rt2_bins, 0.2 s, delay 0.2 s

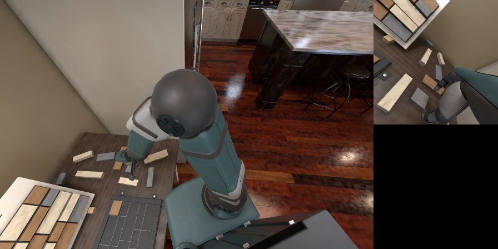R 349 324 910, 7 -6 -100, 59 81 -1, 34, tips 15 13 124, 15 80 125, 6 44 74. Base. Camera 10 148 1573, 57 -20 -80, -33 -94 0

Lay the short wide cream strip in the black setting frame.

0 159 119 128 121 118 130 166 128 128 128 128 128 128 128 128 128 128 128 128
